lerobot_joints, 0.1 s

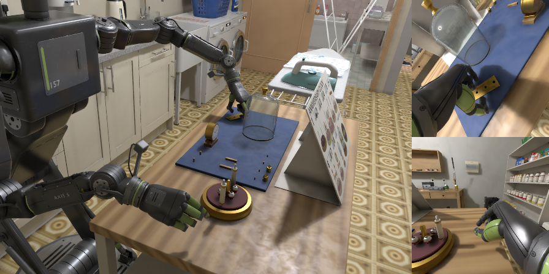R joints 13 13 -15 105 4 -38 51, 589 -128 77, 58 50 -64, 82 -36 46, 0, tips 15 37 124, 16 57 126, 6 44 75, -10 40 66, -21 39 59. L joints 68 83 -91 70 131 -44 -61, 437 557 17, -1 -1 -100, -89 45 1, 26, tips 16 -18 106, 16 -75 108, 6 -43 74, -10 -40 66, -22 -39 60. Torso joints 439. Base. Camera 814 -677 596, -34 81 -47, 91 41 6
{"right_j1.pos": 12.6, "right_j2.pos": 13.2, "right_j3.pos": -14.9, "right_j4.pos": 104.8, "right_j5.pos": 4.5, "right_j6.pos": -37.8, "right_j7.pos": 51.3, "right_grip.pos": 0, "right_thumb_x.pos": 15.0, "right_thumb_y.pos": 36.8, "right_thumb_z.pos": 124.4, "right_index_x.pos": 16.1, "right_index_y.pos": 56.5, "right_index_z.pos": 125.6, "right_middle_x.pos": 6.1, "right_middle_y.pos": 43.7, "right_middle_z.pos": 74.8, "right_ring_x.pos": -9.8, "right_ring_y.pos": 40.1, "right_ring_z.pos": 66.4, "right_little_x.pos": -21.3, "right_little_y.pos": 39.3, "right_little_z.pos": 59.3, "left_j1.pos": 67.8, "left_j2.pos": 83.2, "left_j3.pos": -91.1, "left_j4.pos": 70.3, "left_j5.pos": 130.6, "left_j6.pos": -43.8, "left_j7.pos": -61.5, "left_grip.pos": 27, "left_thumb_x.pos": 16.0, "left_thumb_y.pos": -18.2, "left_thumb_z.pos": 106.4, "left_index_x.pos": 16.4, "left_index_y.pos": -75.2, "left_index_z.pos": 107.7, "left_middle_x.pos": 6.1, "left_middle_y.pos": -43.2, "left_middle_z.pos": 74.4, "left_ring_x.pos": -10.0, "left_ring_y.pos": -40.2, "left_ring_z.pos": 65.9, "left_little_x.pos": -21.6, "left_little_y.pos": -39.0, "left_little_z.pos": 59.5, "t1.pos": 438.9, "forward.pos": 0.0, "left.pos": 0.0, "turn_left.pos": 0.0}

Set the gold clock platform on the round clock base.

{"right_j1.pos": 12.6, "right_j2.pos": 13.2, "right_j3.pos": -14.9, "right_j4.pos": 104.8, "right_j5.pos": 4.5, "right_j6.pos": -37.8, "right_j7.pos": 51.3, "right_grip.pos": 0, "right_thumb_x.pos": 14.9, "right_thumb_y.pos": 36.9, "right_thumb_z.pos": 124.4, "right_index_x.pos": 15.8, "right_index_y.pos": 56.7, "right_index_z.pos": 125.7, "right_middle_x.pos": 6.1, "right_middle_y.pos": 43.7, "right_middle_z.pos": 74.9, "right_ring_x.pos": -9.8, "right_ring_y.pos": 40.9, "right_ring_z.pos": 66.0, "right_little_x.pos": -21.1, "right_little_y.pos": 39.3, "right_little_z.pos": 59.3, "left_j1.pos": 67.1, "left_j2.pos": 82.6, "left_j3.pos": -91.1, "left_j4.pos": 69.5, "left_j5.pos": 131.4, "left_j6.pos": -43.3, "left_j7.pos": -62.3, "left_grip.pos": 27, "left_thumb_x.pos": 15.9, "left_thumb_y.pos": -18.0, "left_thumb_z.pos": 106.3, "left_index_x.pos": 16.5, "left_index_y.pos": -75.3, "left_index_z.pos": 107.8, "left_middle_x.pos": 6.3, "left_middle_y.pos": -43.7, "left_middle_z.pos": 74.3, "left_ring_x.pos": -10.2, "left_ring_y.pos": -40.1, "left_ring_z.pos": 66.3, "left_little_x.pos": -21.4, "left_little_y.pos": -38.9, "left_little_z.pos": 59.9, "t1.pos": 438.9, "forward.pos": -0.1, "left.pos": 0.0, "turn_left.pos": 0.0}
